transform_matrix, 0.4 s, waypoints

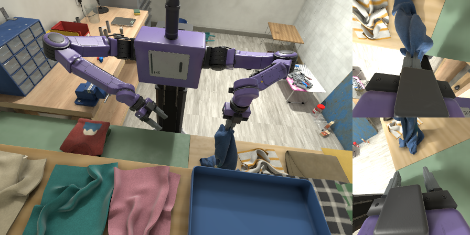R 381 4 1014, 14 77 -62, 97 -23 -7, 61. L 412 303 1077, 1 0 -100, 0 -100 0, 5. Base. Camera 913 91 1686, -65 -2 -76, -11 99 6
right matrix: 0.193 0.971 0.141 0.381 0.593 -0.230 0.771 0.004 0.781 -0.065 -0.621 1.014; gripper: 0.061
left matrix: 1.000 0.002 0.006 0.412 0.002 -1.000 0.001 0.303 0.006 -0.001 -1.000 1.077; gripper: 0.005
base: 0.000 0.000 0.000

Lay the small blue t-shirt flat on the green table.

right matrix: 0.087 0.982 0.167 0.377 0.387 -0.188 0.903 -0.031 0.918 -0.014 -0.396 1.065
left matrix: 1.000 0.002 0.004 0.405 0.002 -1.000 0.000 0.228 0.004 0.000 -1.000 1.235; gripper: 0.004
